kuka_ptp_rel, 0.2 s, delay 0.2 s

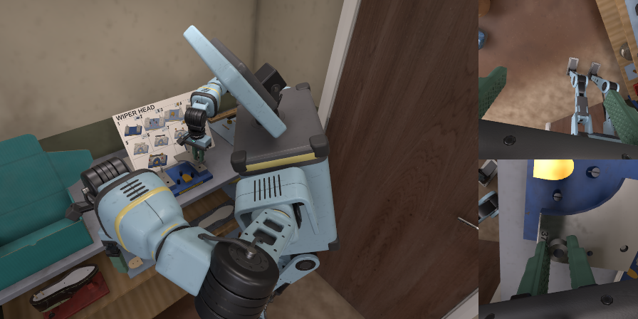R joints 109 62 -99 137 84 -84 12, 329 -245 968, 1 0 -100, 89 -45 1, 20. L joints -4 123 39 114 123 -88 41, 385 340 1185, 0 0 -100, 0 -100 0, 110. Torso joints 472. Base. Camera 133 712 1770, 1 -77 -64, -100 -4 3

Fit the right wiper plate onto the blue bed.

R: PTP_REL {A1 -0.99, A2 -0.32, A3 -0.57, A4 -0.12, A5 -1.61, A6 0.43, A7 0.39}
R: GRIP(0.3)
